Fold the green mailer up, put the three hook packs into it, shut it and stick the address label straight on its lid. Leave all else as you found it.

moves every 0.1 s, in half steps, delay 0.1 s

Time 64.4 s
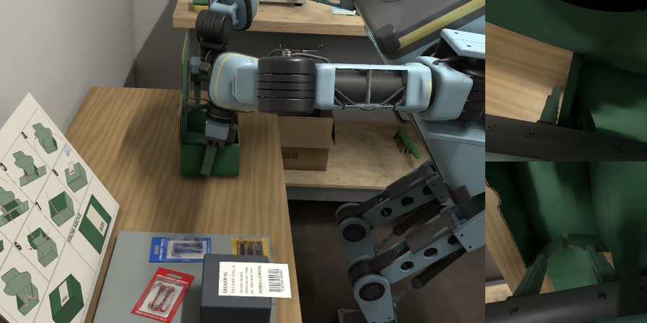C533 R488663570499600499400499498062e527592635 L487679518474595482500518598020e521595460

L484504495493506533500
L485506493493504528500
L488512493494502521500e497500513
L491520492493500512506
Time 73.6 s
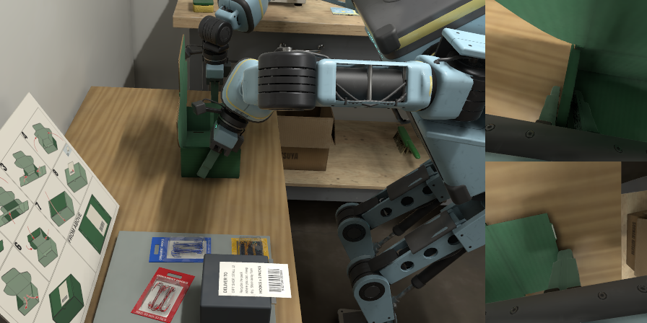C533 R489679614500600502500498600000e543598660 L485680517456588484500518598021e521594460

R498466477474498500500
R498466470469500500500
R498474462464500499500e519502518
R498482449462500500500
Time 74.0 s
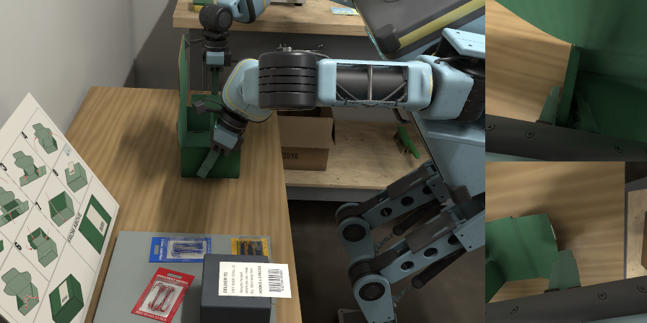C533 R489672611500599483500517599000e547598665 L485680517456588484500518598021e521594460

R499494438462500500500
R500510430464498499500
R497506441470500499500
R497486459480500499500
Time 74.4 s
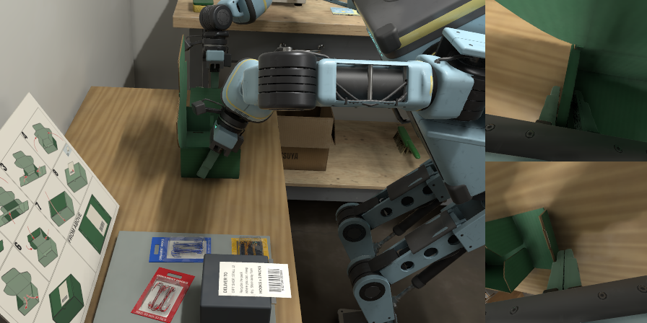C533 R489671599501592460499540592000e548602665 L485680517455588484499518598021e521594460

R498468467492500501510
R497456469
R497450469500500500540e489470488
R497458472498500499540e489472488
